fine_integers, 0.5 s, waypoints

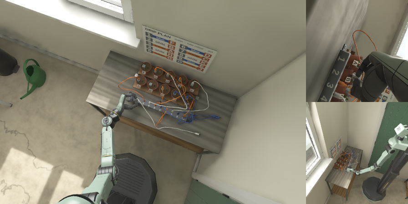R 652 97 85, 59 -77 -25, 80 60 6, 0, tips 23 42 128, 25 67 131, 8 54 76, -13 52 67. Base. Camera 337 -150 1519, 22 10 -97, 38 -93 0
65177,9739,8518,8752,16508,-5946,0,2322,4182,12825,2506,6712,13063,825,5437,7578,-1348,5170,6713,0,0,0

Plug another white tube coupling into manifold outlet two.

67230,9411,8205,8774,16596,-5883,0,2217,4579,12732,2506,6215,12867,827,5444,7577,-1345,5097,6753,-3,0,-3
